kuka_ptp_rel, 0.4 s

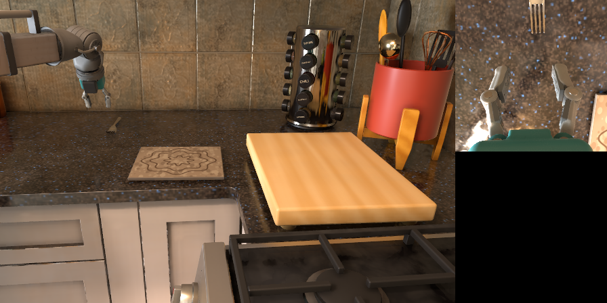R joints -60 102 95 14 -68 -33, 391 670 1032, -1 44 -90, 100 0 -1, 41. Torso joints 708. Camera 636 -370 1309, 11 92 -38, 99 -11 2

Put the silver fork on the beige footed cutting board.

PTP_REL {A1 0.03, A2 -0.1, A3 -0.1, A4 0.06, A5 0.05, A6 -0.05}
SET_torso({t1 -39.9})
